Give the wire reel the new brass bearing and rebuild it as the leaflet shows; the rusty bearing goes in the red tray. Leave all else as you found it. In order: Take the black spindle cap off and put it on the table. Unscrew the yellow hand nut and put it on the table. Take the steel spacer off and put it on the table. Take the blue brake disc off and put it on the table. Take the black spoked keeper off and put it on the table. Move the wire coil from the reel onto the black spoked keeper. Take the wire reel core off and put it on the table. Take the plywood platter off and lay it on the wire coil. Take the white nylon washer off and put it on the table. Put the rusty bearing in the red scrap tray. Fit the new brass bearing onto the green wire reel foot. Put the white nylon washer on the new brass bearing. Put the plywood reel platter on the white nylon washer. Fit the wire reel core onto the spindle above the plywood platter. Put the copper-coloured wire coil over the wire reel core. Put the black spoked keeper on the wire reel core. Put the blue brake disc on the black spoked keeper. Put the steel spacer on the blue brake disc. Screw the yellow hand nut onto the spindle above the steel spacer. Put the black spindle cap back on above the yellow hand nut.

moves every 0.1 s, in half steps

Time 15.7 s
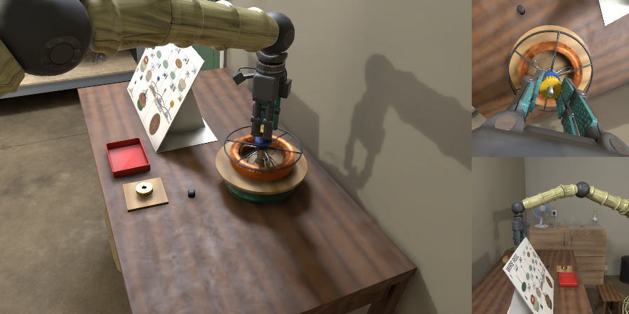C537 R522626455500600500527500596035e442539371

R500498500500398500500
R500498500500398500500e517512480
R500498500500398500500
R500498500500398498500
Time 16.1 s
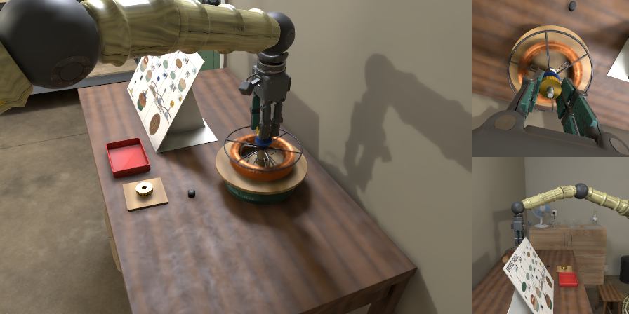C537 R522626455499600500451500587035e446542367

R500498500500398498500
R500498500500398500500
R500498500500400500500
R500498500500400498500e514512484
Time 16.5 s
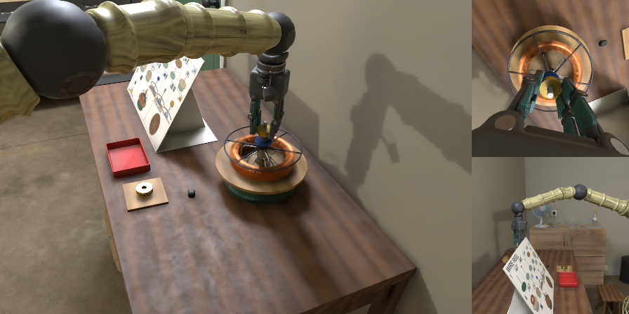C537 R522626455499600500404499527035e448544364

R500498500500398498500
R500498498500398498500
R500498498500398498500
R500498500500398498500
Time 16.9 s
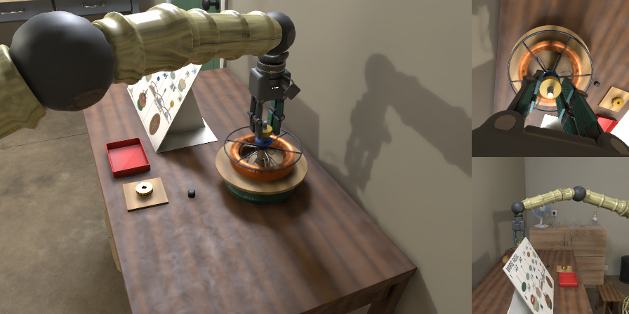C537 R522626456500600500413499451035e451546361

R500498500500398498500
R500498500500398498500e514514486
R500498498500398498500
R500498498500398500500
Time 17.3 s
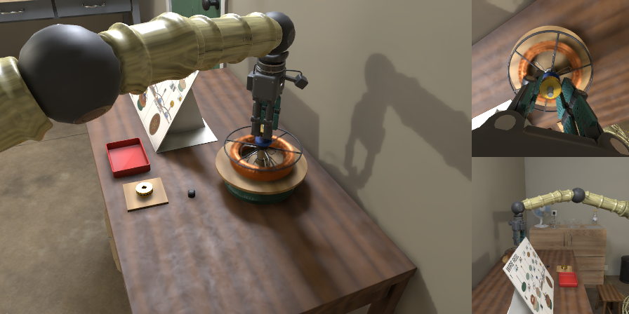C537 R522626456500600500473500404035e453549359

R500498498500400500500
R500498498500414500500
R500498498500432500515
R500498498500460500500
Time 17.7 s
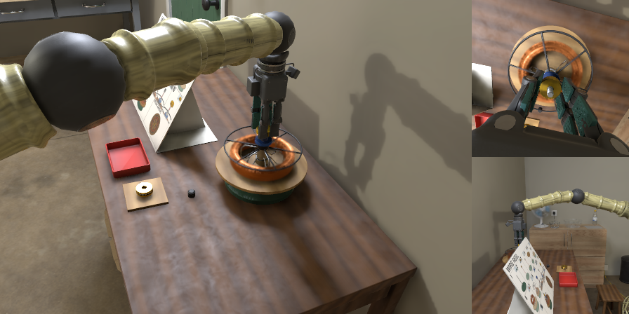C537 R522626456500600500538500407036e454551358

hold
hold
hold
hold
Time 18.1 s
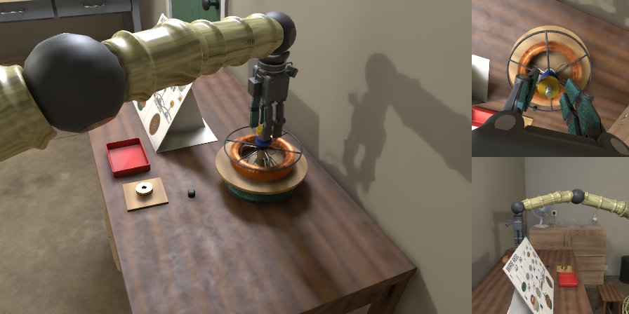C537 R523625455500600500543500410050e454551358

hold
R500500500500528500500
R500500500500560500500e498498500
R498498502500582500500
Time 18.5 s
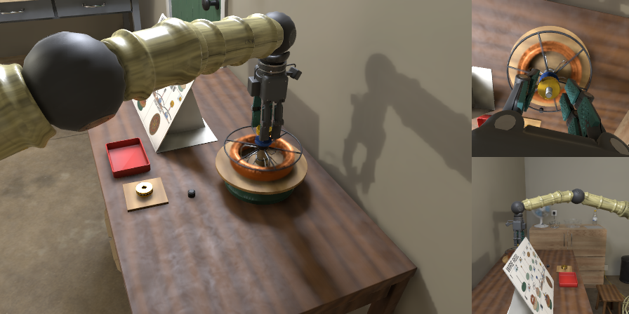C537 R523626455500600500522500402050e454551358

R498498500500594500500
R498498502500600500500
R498498502500602500500
R498498502500602500500e493490505
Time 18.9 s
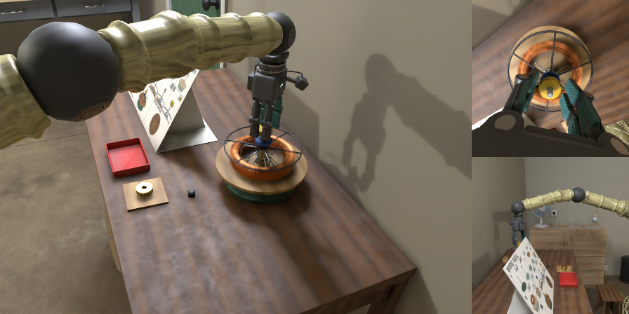C537 R523626455500600500449500414050e452548360

R500498500500602500500
R500500498500602500500
R498498500500602500500
R498498502500602500500
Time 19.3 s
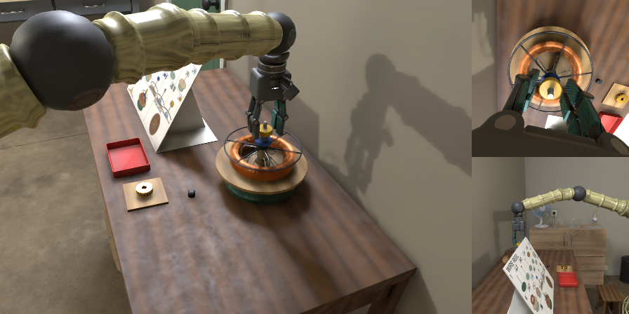C537 R523626455500600500403500476050e450545362

R498496502500602500500e490490511
R500498500500602500500
R500500500500602500500
R498500502500600500500
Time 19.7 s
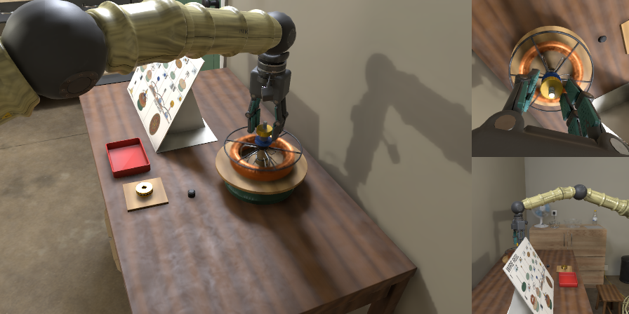C537 R523626455500600500414500552050e448543365

R498498502500602500500
R500498500500602500500e486492510
R500498500500602500500
R500498500500602500500
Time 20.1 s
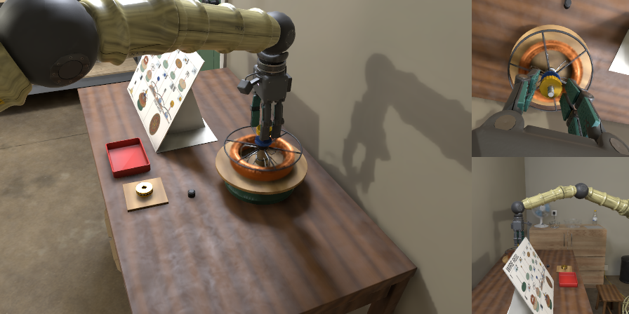C537 R523626455500600500476500597050e444541368

R498498500500600500500
R496498499500600500500
R498500500500602500500e488494514
R500500502500602500500
